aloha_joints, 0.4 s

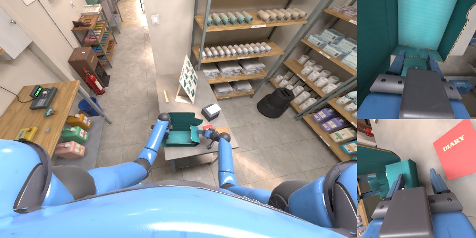R joints 8 -1 84 40 -59 -16, 527 -157 80, 51 48 -72, 5 -85 -53, 68. L joints -13 12 79 0 -91 -75, 502 117 82, 1 0 -100, -100 -3 -1, 59. Torso joints 817. Base. Camera 97 3 929, 54 3 -84, 6 -100 0
[-0.230, 0.217, 1.375, -0.002, -1.583, -1.307, 0.62, 0.140, -0.022, 1.466, 0.691, -1.023, -0.275, 0.73, 0.817, 0.000, 0.000, 0.000]

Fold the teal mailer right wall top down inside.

[-0.228, 0.210, 1.355, 0.004, -1.565, -1.308, 0.63, -0.039, -0.042, 1.504, 0.601, -0.933, -0.095, 0.73, 0.816, 0.000, 0.000, 0.000]
